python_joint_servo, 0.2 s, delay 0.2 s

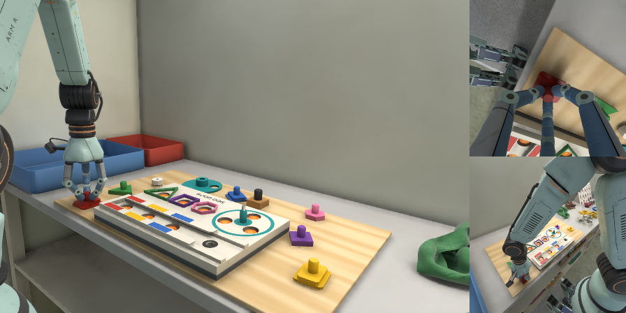R joints -39 12 127 -13 33 48, 268 230 821, 0 0 -100, 100 1 0, 13, tips 0 -15 147, 13 8 147, -12 7 147. Torso joints 164. Base. Camera -139 -562 1130, 76 60 -24, 62 -78 3
arm.servo_j([-0.673, 0.212, 2.220, -0.220, 0.572, 0.843])
arm.gripper.move(0.013)
arm.move_thumb(0.000, -0.015, 0.147)
arm.move_index(0.013, 0.008, 0.147)
arm.move_middle(-0.012, 0.007, 0.147)
torso.move(0.164)
base.move(0.000, 0.000, 0.000)

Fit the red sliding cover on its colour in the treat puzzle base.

arm.servo_j([-0.663, 0.149, 2.220, -0.198, 0.633, 0.900])
arm.gripper.move(0.000)
arm.move_thumb(0.000, -0.002, 0.140)
arm.move_index(-0.003, -0.001, 0.137)
arm.move_middle(0.004, -0.002, 0.137)
